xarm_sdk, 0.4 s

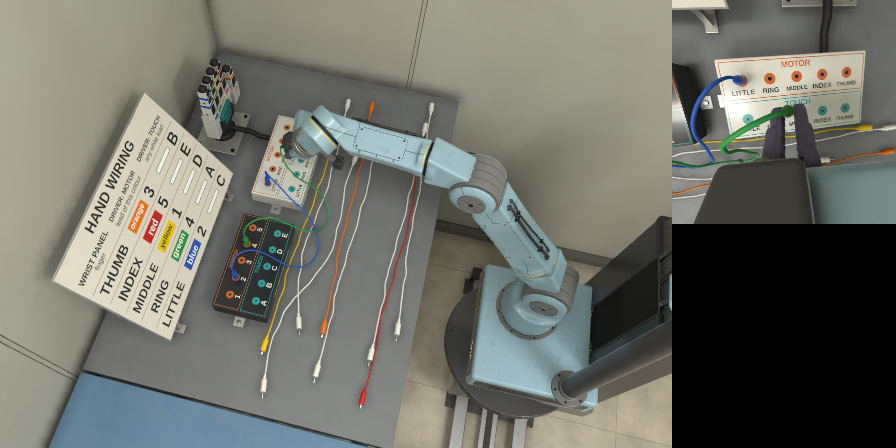R 727 -117 115, 47 -15 -87, 9 -97 22, 10. Base. Camera 468 594 1296, 9 -43 -90, -97 -23 1
arm.set_servo_cartesian([727.1, -117.3, 115.4, 165.5, -26.5, 12.1])
arm.set_gripper_position(121)
base.move(0.0, 0.0, 0.0)

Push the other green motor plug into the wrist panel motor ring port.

arm.set_servo_cartesian([765.1, -103.5, 98.0, 178.6, -39.4, -8.5])
arm.set_gripper_position(6)
